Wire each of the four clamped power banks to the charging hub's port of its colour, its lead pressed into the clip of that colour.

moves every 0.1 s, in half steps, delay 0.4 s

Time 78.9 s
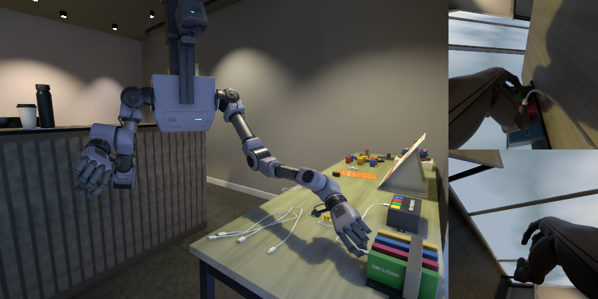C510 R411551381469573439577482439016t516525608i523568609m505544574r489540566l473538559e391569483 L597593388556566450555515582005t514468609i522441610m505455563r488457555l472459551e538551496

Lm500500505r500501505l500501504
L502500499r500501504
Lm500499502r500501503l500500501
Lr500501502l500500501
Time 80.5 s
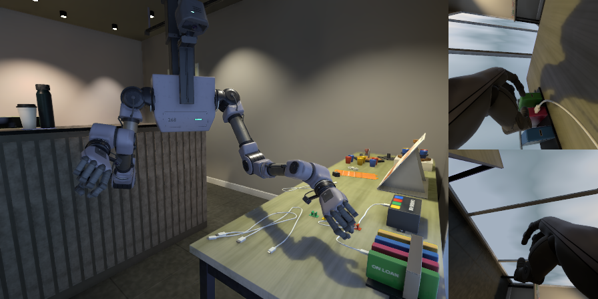C510 R411551381469573439577482439016t516525608i523568609m505544574r489540566l473538559e391569483 L589583395556566450555515582011t515472609i522436610m505456574r489460566l473463559e534558504

hold
L500500500
B500501501
B498507507
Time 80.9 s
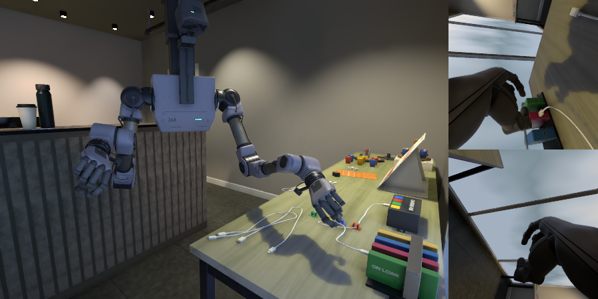C510 R411551381469573439577482439016t516525608i523568609m505544574r489540566l473538559e391569483 L584578400556566450555515582011t515472609i522436610m505456574r489460566l473462559e531562510

B493518518
B488532531
B484544541
B481551549
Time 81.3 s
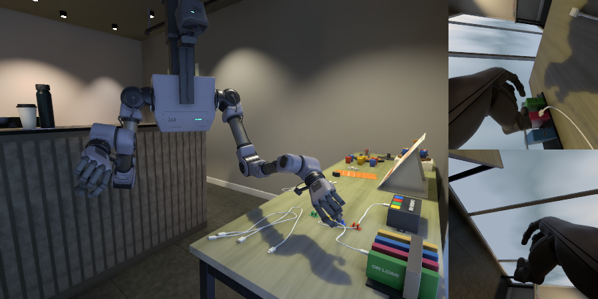C510 R412551381469573439577482439016t516525608i523568609m505544574r489540566l473538559e391569483 L584578400556566450555515582011t515472609i522436610m505456574r489460566l473462559e531562510

B479555554
B479556555
B480555553
B482549547
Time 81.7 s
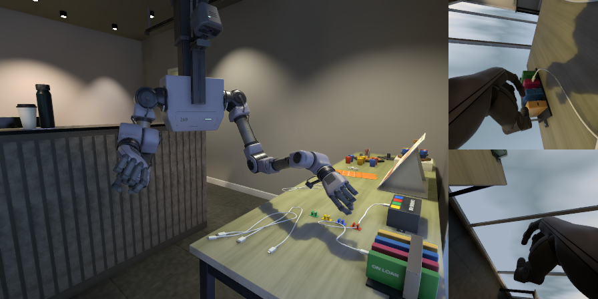C510 R439551389475573437583482447016t515525608i523568609m505544574r489540566l473538559e405569487 L609578425561566456546515587011t515472609i522435610m505456574r489460566l473462559e542562526

B485539538
B489528528
B495515515
hold
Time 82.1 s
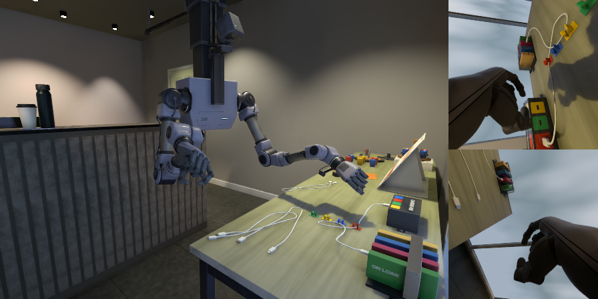C510 R481551407486573434590482461016t515525608i523568609m505544574r489540566l473538559e432569498 L643578470567566467532515594011t515472609i522435610m505456574r489460566l473462559e561562559

hold
hold
hold
hold
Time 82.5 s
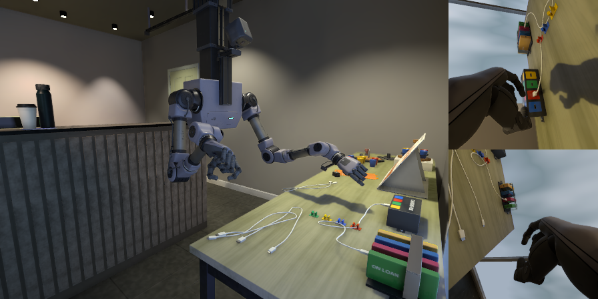C510 R499551417490573433593482467016t515525608i523568609m505544574r489540566l473538559e446569506 L655578492569566472525515596011t515472609i522435610m505456574r489460566l473462559e568562578

hold
hold
hold
hold
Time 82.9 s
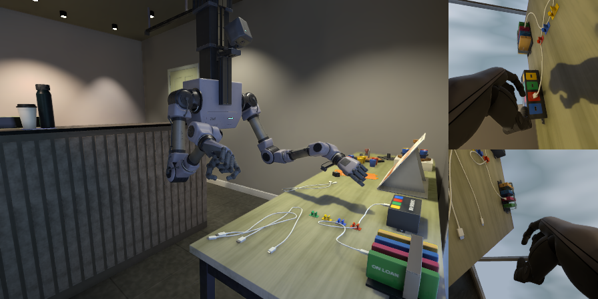C510 R498551416491573433593482467016t515525608i523568609m505544574r489540566l473538559e445569506 L655578490569566472525515596011t515472609i522435610m505456574r489460566l473462559e568562577

L500500514500492500500t500503500i500497500
L499500530500484500500
L499502554500472500500
L501504575500460500500
